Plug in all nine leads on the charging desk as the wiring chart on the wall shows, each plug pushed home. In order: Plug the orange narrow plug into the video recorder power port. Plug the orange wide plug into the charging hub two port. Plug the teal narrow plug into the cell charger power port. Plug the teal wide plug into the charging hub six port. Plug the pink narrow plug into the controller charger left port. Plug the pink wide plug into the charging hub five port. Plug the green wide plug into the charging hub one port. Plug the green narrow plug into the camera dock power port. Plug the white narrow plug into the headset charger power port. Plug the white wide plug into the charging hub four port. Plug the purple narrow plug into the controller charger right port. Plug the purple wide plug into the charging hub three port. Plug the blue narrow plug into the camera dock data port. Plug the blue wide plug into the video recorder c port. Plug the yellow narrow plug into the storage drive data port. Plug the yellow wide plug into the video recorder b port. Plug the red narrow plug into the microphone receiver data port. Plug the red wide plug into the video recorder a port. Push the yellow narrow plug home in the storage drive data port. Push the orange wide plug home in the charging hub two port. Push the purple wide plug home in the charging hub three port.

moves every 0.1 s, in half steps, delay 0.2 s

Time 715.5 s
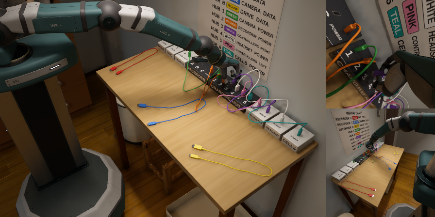C543 R562706506526591466579500561005t517533606i518560608m506545563e450618491

hold
R502498500
hold
R500498500
hold
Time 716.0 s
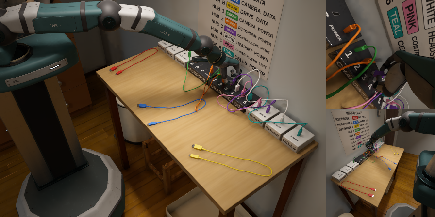C543 R563706506526591467579500561005t517533606i518560608m506545563e450618491

hold
R500504500506506499500
R500508500513514496500i501496498
R498508500518516493500t500504499m500500501
R498508500516514493500t500503499
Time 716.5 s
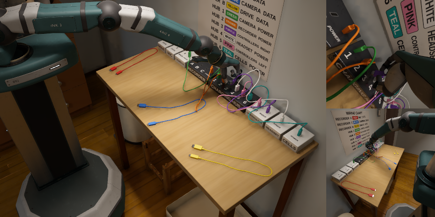C543 R563707506525592470582496557005t517533606i518560608m506545563e450618491

R500508500509508496500m500500502
R500510500504504499500
R498510502m500499501
R496508501
R495508503i500497498m500500501
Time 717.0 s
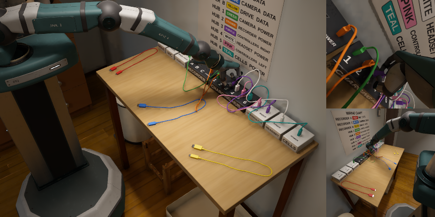C543 R563709506526593475586489550005t517532607i518560608m506545565e450618491

R495506505500498500500i500496498
R495504505t501504499i501495498m500500499
R495504505t501505498m500500498
R494506507500498500500t502506498
R492506509i501494497
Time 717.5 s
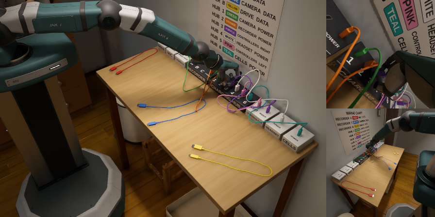C543 R562710507527593475586489551005t516533606i518560608m506544564e450617491

R492508511t502507497m500500499
R492508511500498502500
R494508509
hold
hold
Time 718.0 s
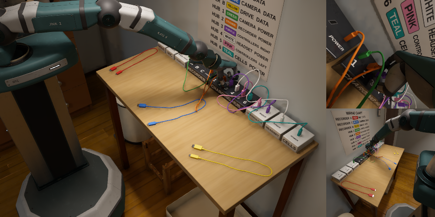C543 R560710509527593475585489552005t516532607i518560608m506545562e450616492

hold
hold
R497506504t503510495i502491495
R494508507500498500500t503512495i502490495
R495510505t503512494
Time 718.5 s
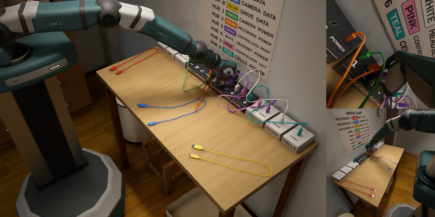C543 R560710509527593475585489552005t516532607i518560608m506545562e450616492

R497514504i502489494
R498516502
R496520501
R496522501
R496524501500500502500
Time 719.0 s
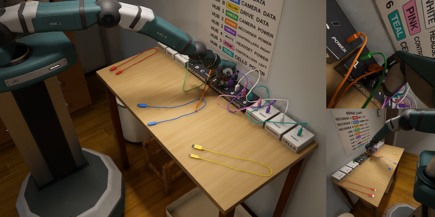C543 R560710510528593475585488552005t516532607i518560608m506545562e450616493

R496524501
R494524501
R494528501
R494530501
R494530501
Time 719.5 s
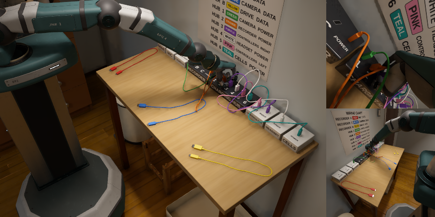C543 R560712510528593476585488552005t516532606i518560608m506545561e449618493

R494530499
hold
hold
hold
hold
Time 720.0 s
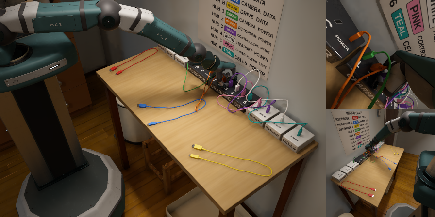C543 R560712510528593475584488552005t516533606i518560608m506546561e449618493

hold
R496510501
R500502502
R500500502
hold
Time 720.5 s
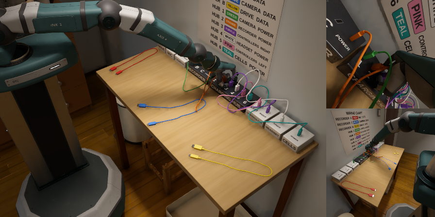C543 R560713510527593475585489552005t517533606i518561608m506545562e449618493

hold
R498498502t502510495i502490494m500500501
R497496505t502505498i501496497m500501504
R494492511500498500500t501498500i499502499m500499509
R489486514t501495501i499504499m500499507
R489474514500498500500t500494501m500500506
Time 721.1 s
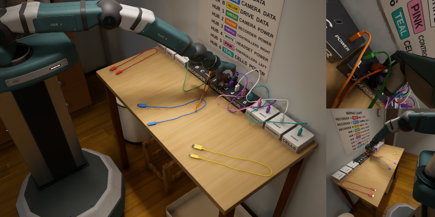C543 R560712510527593475584489553003t518534606i519560607m506545566e449617493

R491462513t500497500m500499504
R494446509m500499504
R493434503
R473432484
R446440465499502504500
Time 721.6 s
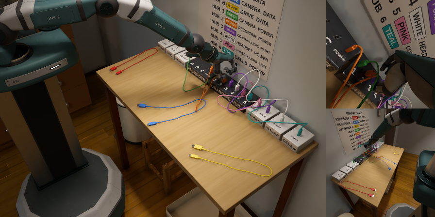C543 R557700513528593476584489554010t518529606i518565607m506543574e448604494

R426464450499504504500
R417488448499506504500
R408506459499504506500
R403512474
R401512496497496504500
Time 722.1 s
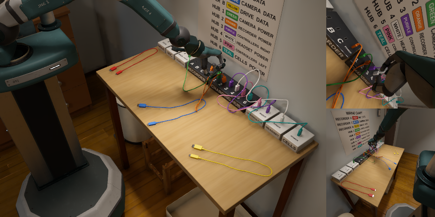C543 R538692503525593474586491551010t518529606i518565607m506543574e442580490

R401512517497492505500
R404512530499492506500
R405512536499490504500
R403512537499488504500
R405512538499488504500
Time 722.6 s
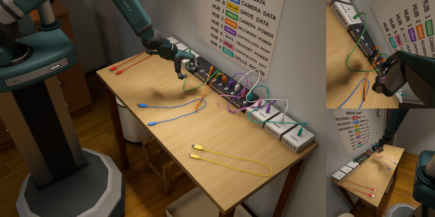C543 R512695507524594474582494556010t518529606i518565607m506543574e435569493

R405512538499488504500
R404510540497486504500
R404510540497484504500
R404510540497484504500
R404510540499484504500
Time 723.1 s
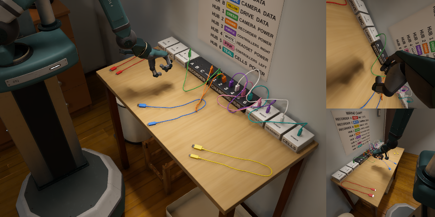C543 R487698517525594476575497566010t518529606i518565607m506543574e429564500

R404510540499482504500
R404510540497480504500
R410510539499482504500
R442506525500488502500
hold
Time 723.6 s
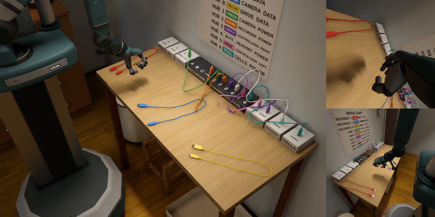C543 R462700526527594479563500578010t518529606i518565607m506543574e424562509

hold
hold
hold
hold
R500500502
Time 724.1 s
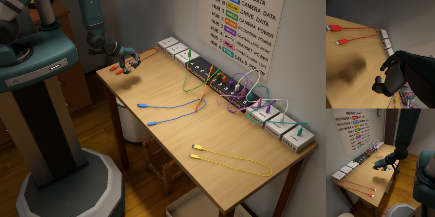C543 R459701528527594479561500579010t518529606i518565607m506543574e423562510

hold
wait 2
B500500502
B500500506
B500500508
B501500505
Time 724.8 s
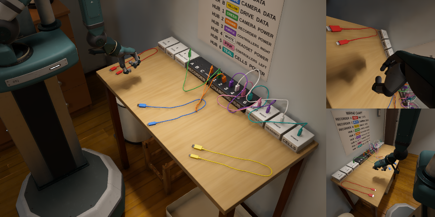C543 R459701528527594479561500579010t518529606i518565607m506543574e423562511

B506500501
B513500499
B521500499
B529500500
B536500500
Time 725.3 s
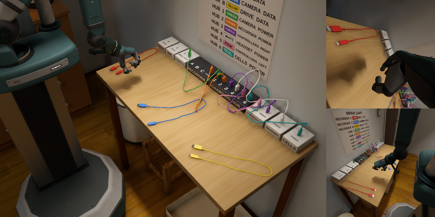C543 R460701526527594479560500580010t518529606i518565607m506543574e426562507

B543500500
B550500500
B555500500
B560500500
B564500500
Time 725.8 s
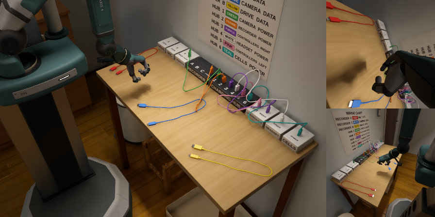C543 R473701508527594479560500580010t518529606i518565607m506543574e439562487

B568500500
B570500500
B572500500
B573500500
B572500500
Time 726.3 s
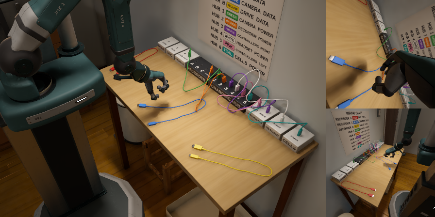C543 R492701478527594479560500580010t518529606i518565607m506543574e459562457

B571500500
B569500500
B565500500
B561500500
B557500501
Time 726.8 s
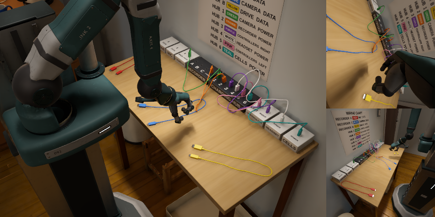C543 R514701447527594480560500580010t518529606i518565607m506543574e480562426

B551500501
B545500500
B538500500
B531500500
B523500500
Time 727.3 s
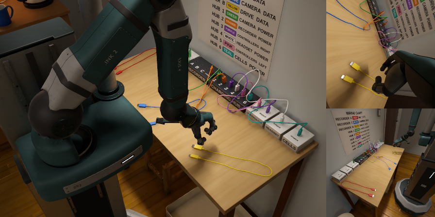C543 R529701424527594480560500580010t518529606i518565607m506543574e495562404

B515500500
B507500500
B501500505
B499500515
B499500528
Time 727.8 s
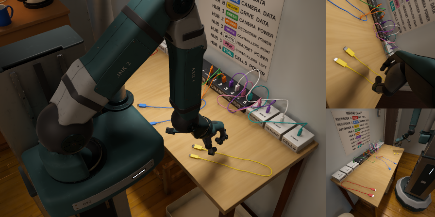C543 R534701416527594480560500580010t518529606i518565607m506543574e499562398

R500500500 B500500540
B500500551
R498500501 B500500561
B500500569
R499500502500500500500 B500500574
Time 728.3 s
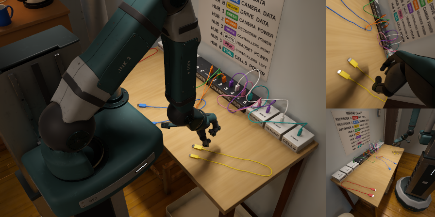C543 R528701430530594484548500588010t518529606i518565607m506543574e494562409

B500500577
B500500578
B500500577
R498500499 B500500573
B500500568
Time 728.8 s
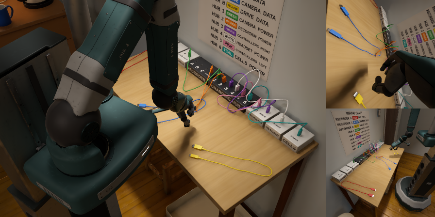C543 R510701455533594492522500598010t518529606i518565607m506543574e484562425

B500500560
B500500552
B500500541
R501500499 B500500529
B500500516
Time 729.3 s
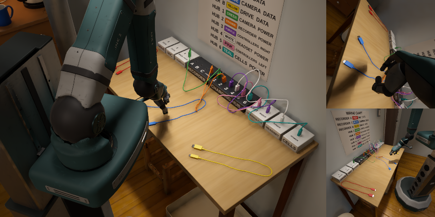C543 R490701470534594500499500600010t518529606i518565607m506543574e473562434

R502500499
hold
hold
hold
R485532478500498500500 B500500500
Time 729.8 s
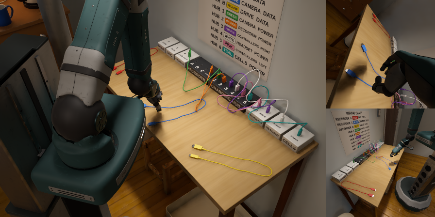C543 R487701472534594501495500600010t518529606i518565607m506543574e471562436

R472562461500496500500
R472564461
R481546472500498500500
R489524483
R495508494
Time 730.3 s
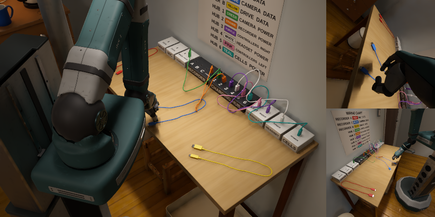C543 R482712465534594502493500600010t518529606i518565607m506543574e473574444

hold
hold
R496520514502496499500
R493538523502494499500
R495540519
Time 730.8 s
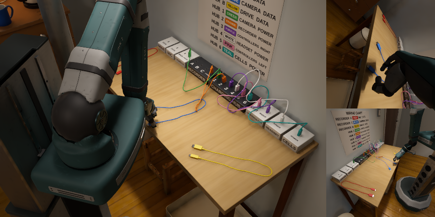C543 R481714464534594502493500600010t518529606i518565607m506543574e473577446

R497530510
R498520501
R497512500
R498506501
hold
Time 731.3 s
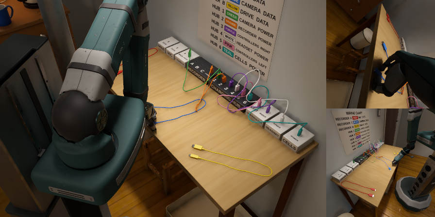C543 R480722468534594504490500600010t518529606i518565607m506543574e473584449

Ri499501502
Rt500499501
Rt500504501i500497502
Ri500496501
hold
Rt501503500i501495501
hold
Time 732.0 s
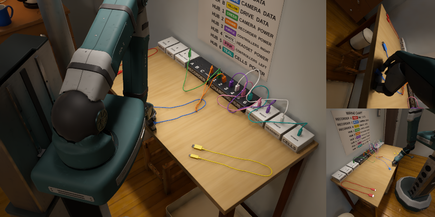C543 R480722468534594504490499600005t517532606i518562607m506543574e473584449

Rt501502500i501496501
Rt501499499i500499499m500500499
Rt500501498i500498498m500500497
Rt500503498i500496498
Rm500500497
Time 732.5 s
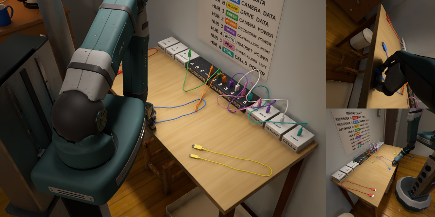C543 R480722468534594504490499600003t518533606i519559607m506543574e473584449

Rt501504499i501495499m500500497
Rm500500497
Rm500500497
Rm500500497
R502506496498502501500m500500497
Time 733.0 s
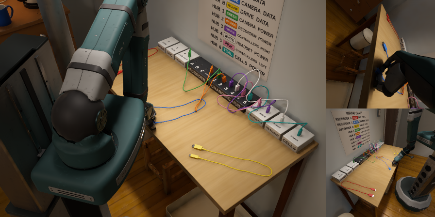C543 R480722468534594504490499600002t518534605i519559607m507543569e473584449

R500506497497512510500t500504499m500500497
R502506499499522518500
R503506500500528523500m500501498
R504504502500530523500
R504504502501530524500
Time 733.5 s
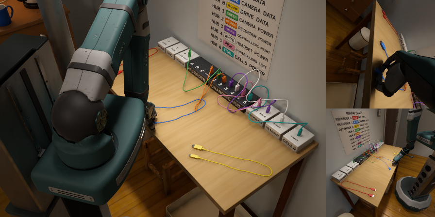C543 R480723468524597500504499600002t517534606i519558606m507544565e473583449

R502504503503532523500m500501499
R502504503505532522500
R504504502505532522500
R503504500506532521500
R501504502509530521500
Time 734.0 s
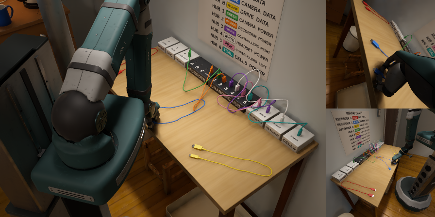C543 R479723469503600500532499595003t517534606i519558607m507545563e475582448

R501504502510530520500
R501504502510532520500
R501504502512532521500
R501504502513530520500
R501504502515530519500
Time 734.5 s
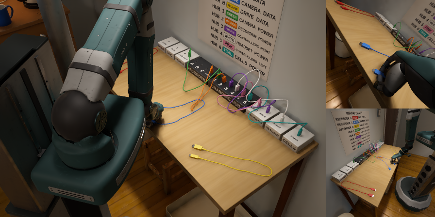C543 R479723470486598511557500582003t517534606i519558607m507545563e476584448

R500506503518530519500
R500506503519528518500
R500506503519526518500
R500506503522526518500
R500506500524526517500
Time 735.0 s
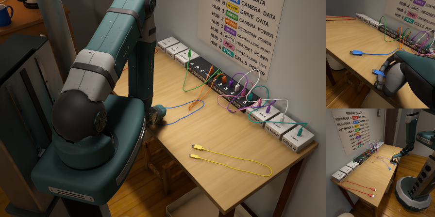C543 R478723472475592531577500564002t517534605i519559607m507545563e478589449

R500506497525524516500
R500506497526524517500
R500506500528522516500
R500506500530520515500
R500506500531518514500
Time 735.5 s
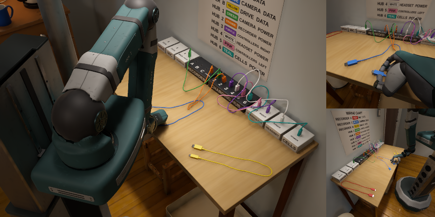C543 R478723473471577556589500546002t518534605i519559607m507545563e479600452

R500506500530516512500
R502506499519510508500
R500506500508504504500i501494497
R499506498
hold
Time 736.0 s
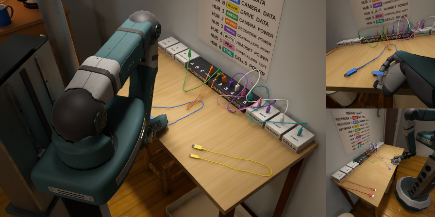C543 R478722473472562573593499537002t518534606i519558607m506545562e480610453

Rt500506498i501492496
Rt501512495i502488493m500500502
Rt502516492i503484490m500500501
R497500500
R497490500
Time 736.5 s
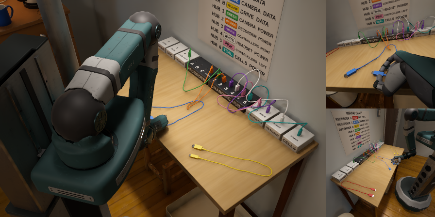C543 R478722473472562573593499537002t518534606i518558607m506544563e480610453

R500478503498500501500t501516491
R502466509497498500500t501513494i503487492m500501499
R507456525495496497500t500508496i502491494
R513448543491494495500t500507497i502492495
R519438556485492494500
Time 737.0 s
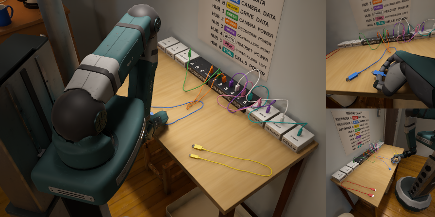C543 R479716476472564571593499538002t518535606i518558608m506545563e479601452

R524436565481490492500t500508497i501491495
R528446575481490492500t501510496i502489494
R529460576485490494500t501511495i502488493
R520476551490494497500t501513493i502486491
R506490518496498498500t501515492i502485490
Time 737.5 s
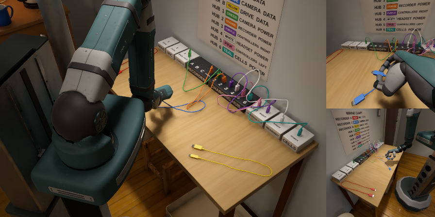C543 R485702493470575559589499546002t518535606i520558608m506546562e475577444

Rt501514493
R502500499t501509495i500489493
Rt501507497i501492495
hold
hold
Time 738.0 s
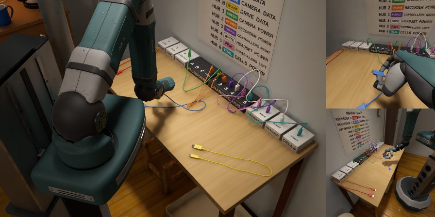C543 R486701495470577557589500546002t518534606i518558608m506546562e475575443

B500500496
B500500487
B500500474
R502500499 B500500461
B500500450
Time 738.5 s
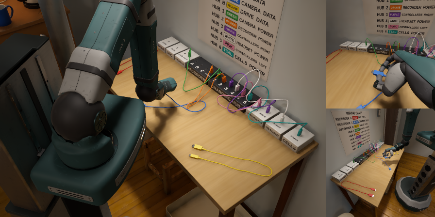C543 R490701493473577558590500543002t518534606i519558608m506546562e477575442

B500500441
R501500499 B500500433
B500500427
B500500424
B500500422
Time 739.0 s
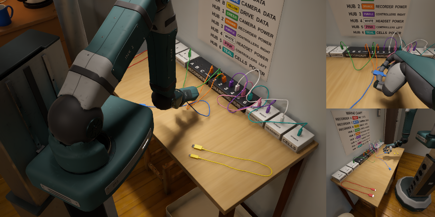C543 R515701477486577563598500522002t518534606i519558608m506546562e491575430

B500500422
B500500425
B500500429
B500500435
B500500443
